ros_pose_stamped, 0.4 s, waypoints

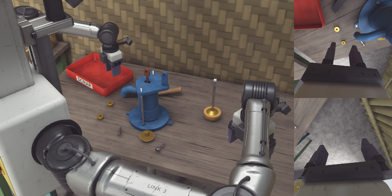R 461 -400 357, 0 0 -100, 0 -100 0, 94. L 499 349 206, 0 0 -100, -4 -100 0, 40. Base. Camera -156 -812 1083, 46 64 -62, 80 -60 -4
right_pose: {position: {x: 0.4607, y: -0.4004, z: 0.3567}, orientation: {x: 1.000, y: 0.000, z: 0.000, w: 0.001}}
right_gripper: {position: 0.0940}
left_pose: {position: {x: 0.4994, y: 0.3488, z: 0.2058}, orientation: {x: -1.000, y: 0.022, z: -0.002, w: 0.002}}
left_gripper: {position: 0.0398}
base: {forward: 0.0000, left: 0.0000, turn_left: 0.000}

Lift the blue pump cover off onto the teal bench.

right_pose: {position: {x: 0.4610, y: -0.4006, z: 0.3571}, orientation: {x: 1.000, y: 0.000, z: 0.000, w: 0.001}}
left_pose: {position: {x: 0.5373, y: 0.2658, z: 0.2808}, orientation: {x: -0.972, y: 0.233, z: -0.003, w: 0.001}}
